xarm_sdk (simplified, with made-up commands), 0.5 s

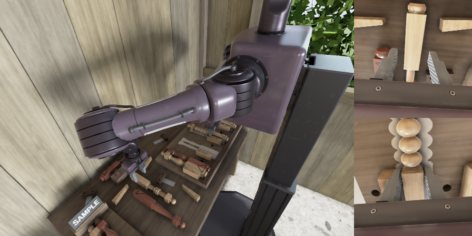R 268 -148 847, 0 0 -100, 0 -100 0, 34. L 427 304 865, 0 0 -100, 0 -100 0, 47. Base. Camera -32 596 1546, 48 -65 -59, -83 -56 -6
right.set_servo_cartesian([267.9, -147.8, 847.3, 179.9, 0.0, -0.1])
right.set_gripper_position(265)
left.set_servo_cartesian([426.7, 304.1, 864.7, 180.0, 0.0, -0.1])
left.set_gripper_position(366)
base.move(0.0, 0.0, 0.0)

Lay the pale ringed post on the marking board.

right.set_servo_cartesian([267.9, -147.8, 897.7, 179.9, 0.0, -0.1])
left.set_servo_cartesian([425.9, 303.1, 838.0, 180.0, -0.1, 0.0])
